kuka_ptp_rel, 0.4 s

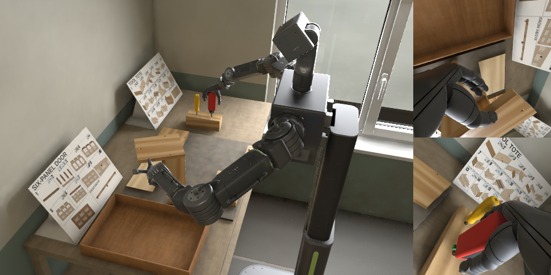R joints 55 67 -88 47 131 -24 -40, 520 -605 993, 4 1 -100, 99 -11 4, 72, tips 15 -2 104, 17 80 105, 3 85 105, -11 82 102, -23 77 91. L joints 58 50 -83 94 94 -24 148, 574 104 1091, 52 -85 0, 0 0 100, 34, tips 13 -16 104, 20 -62 106, 6 -63 105, -8 -34 55, -18 -33 50. Torso joints 933. Base. Camera 23 1249 2134, 22 -78 -58, -96 -28 2

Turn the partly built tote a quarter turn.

R: PTP_REL {A1 10.37, A2 4.72, A3 -9.34, A4 7.15, A5 -4.94, A6 -0.48, A7 7.94}
R: GRIP(59.6)
R: SET_thumb({thumb_x -0.5, thumb_y 5.4, thumb_z 0.0})
R: SET_index({index_x 0.3, index_y -3.0, index_z 0.2})
R: SET_middle({middle_x 0.1, middle_y -4.0, middle_z -0.2})
R: SET_ring({ring_x 0.2, ring_y -1.0, ring_z 0.3})
L: PTP_REL {A1 0.09, A2 0.05, A3 -0.01, A4 0.10, A5 -0.08, A6 -0.04, A7 0.16}
